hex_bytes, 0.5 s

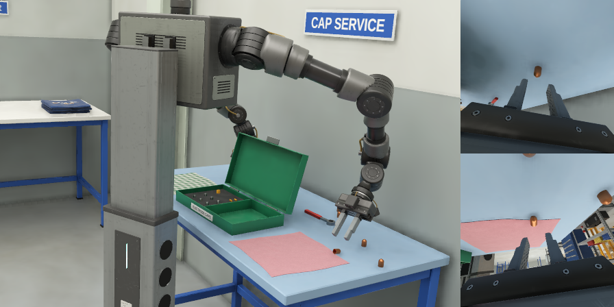R 368 597 1552, -48 73 -49, 72 0 -70, 32. L 173 605 2168, 45 85 -28, 53 0 85, 38. Base. Camera 659, 1 23 97, 100 -5 0

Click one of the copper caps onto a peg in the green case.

84D7FE8668ED6F18F7B58800800800800800800A79800800800
